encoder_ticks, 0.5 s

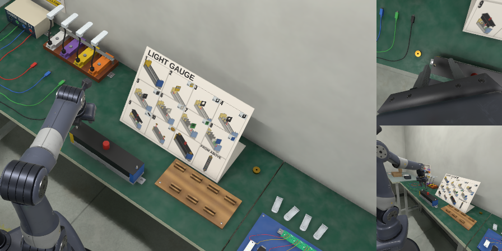R joints -46 4 94 2 61 -7, 334 300 124, 22 28 -93, 80 -60 1, 48. Torso joints 309. Base. Camera -32 -671 1536, 38 45 -81, 84 -54 9
1519,2096,3117,2073,2741,1964,48,309,0,0,2048

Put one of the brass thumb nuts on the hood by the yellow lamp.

1439,2228,2958,2093,2874,1827,48,309,0,0,2048
